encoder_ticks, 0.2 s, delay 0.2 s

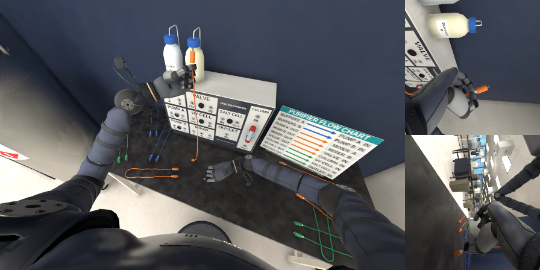R joints 45 26 -89 71 -35 52 19, 405 43 86, 21 75 -62, -80 50 33, 21, tips 16 22 107, 17 72 107, 6 44 74, -10 40 66, -22 39 60. L joints 23 35 -9 123 84 -36 104, 512 109 580, 5 -87 50, -91 16 38, 0, tips 18 -37 106, 19 -53 108, 6 -45 65, -10 -43 57, -22 -41 52. Torso joints 878. Base. Head 11 52. Camera 124 14 763, 61 12 -78, 19 -98 0
2564,2349,1036,2860,1654,2637,2259,21,16,22,107,17,72,107,6,44,74,-10,40,66,-22,39,60,2310,2448,1940,3451,3002,1644,3226,0,18,-37,106,19,-53,108,6,-45,65,-10,-43,57,-22,-41,52,878,0,0,2048,2173,2635

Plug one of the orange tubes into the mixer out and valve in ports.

2564,2349,1036,2860,1654,2637,2259,21,16,22,106,17,72,107,6,44,73,-10,40,66,-21,39,59,2277,2443,1941,3445,3027,1656,3174,0,18,-42,104,20,-48,106,7,-45,65,-10,-43,57,-21,-42,51,878,0,0,2048,2172,2635
